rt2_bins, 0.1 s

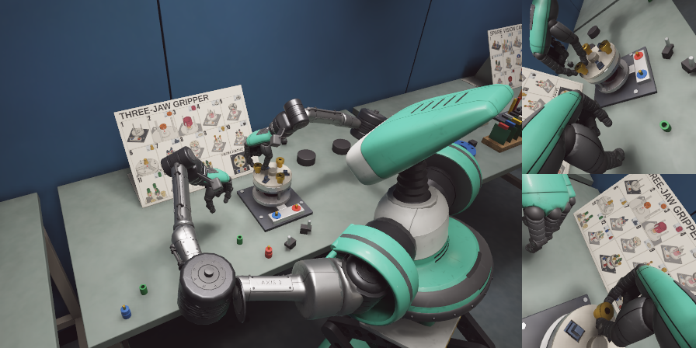R 530 -14 142, 1 -4 -100, 96 29 0, 11, tips 15 29 124, 15 63 125, 7 45 63, -10 43 56, -22 42 51. L 519 162 112, -1 0 -100, -1 100 0, 21, tips 15 -21 125, 15 -72 125, 6 -43 74, -10 -40 66, -21 -39 59. Base. Camera -62 700 840, 49 -61 -62, -77 -64 2

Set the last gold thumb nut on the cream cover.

0 128 128 128 128 128 120 255 128 124 129 127 130 129 128 128 128 128 128 128 128 128 128 128 128 128 128 128 128 199 128 128 128 128 128 128 128 128 128 128 128 128 128 128 128 128 128 128
